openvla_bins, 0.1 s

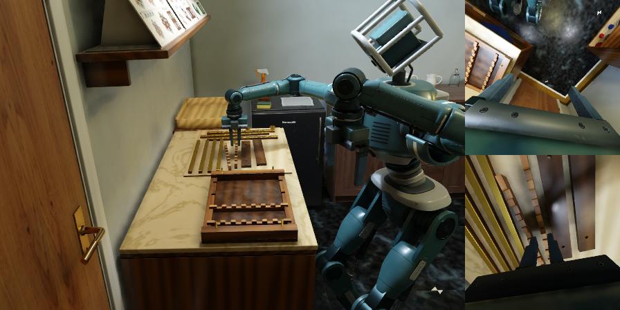R 13 -54 1719, 4 92 39, 100 -3 -4, 20. L 265 36 925, 5 92 39, 32 36 -88, 110. Base. Camera 708, -4 -92 -39

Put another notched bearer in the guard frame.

129 134 135 128 128 128 47 128 128 128 128 128 128 255 128 128 128
